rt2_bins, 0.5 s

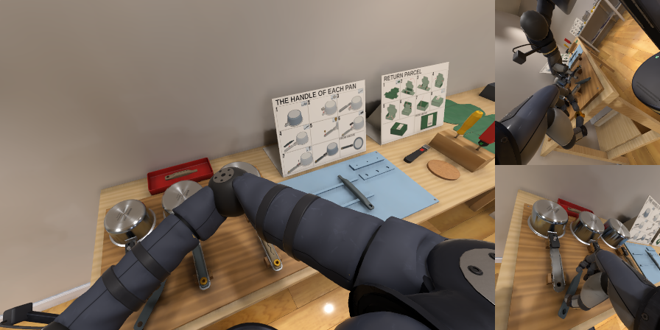R 335 154 857, 7 9 -99, 81 -59 0, 34, tips 15 11 125, 15 78 126, 6 43 74, -10 40 66, -22 39 60. L 299 367 857, 30 -30 -91, 1 95 -31, 5, tips 20 -32 107, 21 -59 108, 7 -45 63, -10 -42 56, -22 -42 50. Base. Head -23 46. Camera 125 -31 1402, 64 -27 -72, -39 -92 0

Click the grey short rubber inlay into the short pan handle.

0 127 129 125 139 123 117 195 128 135 127 129 119 127 128 128 127 128 129 127 128 128 127 128 128 128 128 128 128 255 128 128 128 128 128 128 128 128 128 128 128 128 128 128 128 128 128 128 128 128
